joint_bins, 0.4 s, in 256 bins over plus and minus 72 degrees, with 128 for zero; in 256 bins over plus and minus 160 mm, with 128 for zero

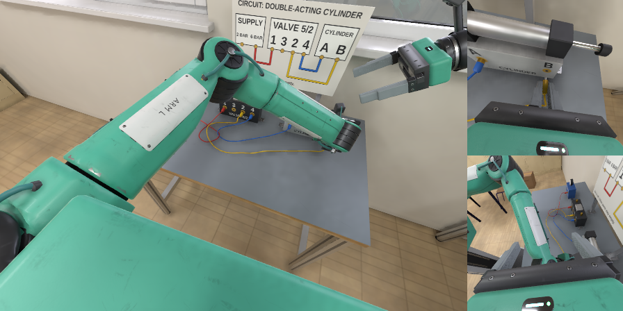R joints 65 36 -33 97 -71 89 -33, 590 -128 343, -5 82 -56, 100 4 -4, 110. L joints 97 -9 -122 74 -124 59 100, 703 -150 53, 69 -4 -73, -5 -100 0, 12. Torso joints 586. Base. Camera 128 23 570, 58 20 -79, 33 -95 0

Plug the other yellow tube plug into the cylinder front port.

128 128 128 128 128 128 128 255 128 128 128 128 128 128 128 0 128 128 128 128
